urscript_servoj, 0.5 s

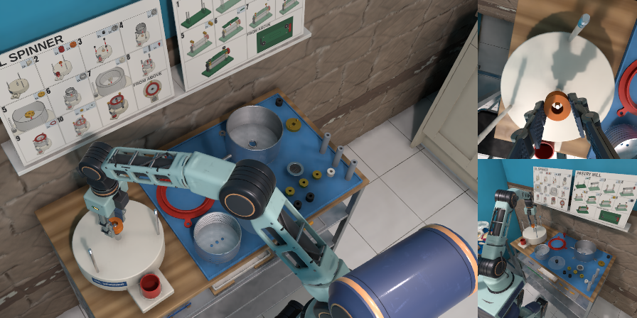R joints -8 41 11 71 -8 69 5, 610 149 169, 0 0 -100, 25 -97 0, 38. Torso joints 302. Base. Camera -3 526 1445, 32 -48 -82, -78 -62 6
servoj([-0.1351, 0.7237, 0.1962, 1.2320, -0.1356, 1.2010, 0.0824])
rq_move(184)
set_torso([0.302])
set_base([0.000, 0.000, 0.0000])

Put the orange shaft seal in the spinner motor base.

servoj([-0.1379, 0.7652, 0.1893, 1.2707, -0.1418, 1.1211, 0.0873])
rq_move(192)
